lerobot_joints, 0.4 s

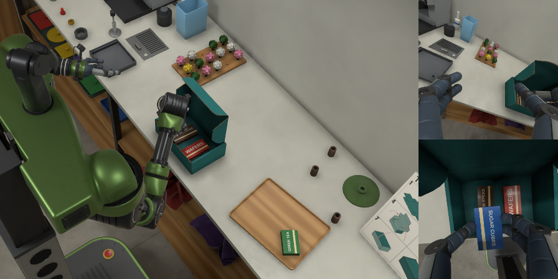R joints -38 20 101 23 -85 129, 512 141 117, 24 -1 -97, -1 -100 0, 40, tips 0 -28 145, 12 29 147, -12 29 147. L joints 67 -6 128 93 -109 66, 407 421 225, 88 -7 -46, 11 -93 35, 92, tips 0 55 145, 12 -54 147, -12 -54 146. Torso joints 590. Base. Camera -167 -820 1679, 38 44 -81, 80 -60 5
{"right_j1.pos": -37.8, "right_j2.pos": 19.6, "right_j3.pos": 101.1, "right_j4.pos": 22.7, "right_j5.pos": -84.8, "right_j6.pos": 128.8, "right_grip.pos": 32, "right_thumb_x.pos": 0.0, "right_thumb_y.pos": -28.0, "right_thumb_z.pos": 145.1, "right_index_x.pos": 11.5, "right_index_y.pos": 29.1, "right_index_z.pos": 146.7, "right_middle_x.pos": -11.5, "right_middle_y.pos": 29.0, "right_middle_z.pos": 146.7, "left_j1.pos": 66.7, "left_j2.pos": -6.5, "left_j3.pos": 128.4, "left_j4.pos": 93.2, "left_j5.pos": -109.0, "left_j6.pos": 66.3, "left_grip.pos": 73, "left_thumb_x.pos": 0.0, "left_thumb_y.pos": 55.3, "left_thumb_z.pos": 145.3, "left_index_x.pos": 11.5, "left_index_y.pos": -53.6, "left_index_z.pos": 146.6, "left_middle_x.pos": -11.5, "left_middle_y.pos": -53.8, "left_middle_z.pos": 146.4, "t1.pos": 590.3, "forward.pos": 0.0, "left.pos": 0.0, "turn_left.pos": 0.0}

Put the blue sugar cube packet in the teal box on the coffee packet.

{"right_j1.pos": -35.3, "right_j2.pos": 21.3, "right_j3.pos": 87.4, "right_j4.pos": 24.9, "right_j5.pos": -74.6, "right_j6.pos": 121.7, "right_grip.pos": 20, "right_thumb_x.pos": 0.0, "right_thumb_y.pos": -19.1, "right_thumb_z.pos": 143.0, "right_index_x.pos": 11.5, "right_index_y.pos": 22.2, "right_index_z.pos": 145.1, "right_middle_x.pos": -11.5, "right_middle_y.pos": 21.4, "right_middle_z.pos": 145.2, "left_j1.pos": 66.8, "left_j2.pos": -6.5, "left_j3.pos": 128.5, "left_j4.pos": 93.3, "left_j5.pos": -109.1, "left_j6.pos": 66.3, "left_grip.pos": 73, "left_thumb_x.pos": 0.0, "left_thumb_y.pos": 54.9, "left_thumb_z.pos": 145.2, "left_index_x.pos": 11.5, "left_index_y.pos": -54.0, "left_index_z.pos": 146.6, "left_middle_x.pos": -11.5, "left_middle_y.pos": -53.8, "left_middle_z.pos": 146.2, "t1.pos": 590.3, "forward.pos": 0.1, "left.pos": 0.0, "turn_left.pos": 0.0}
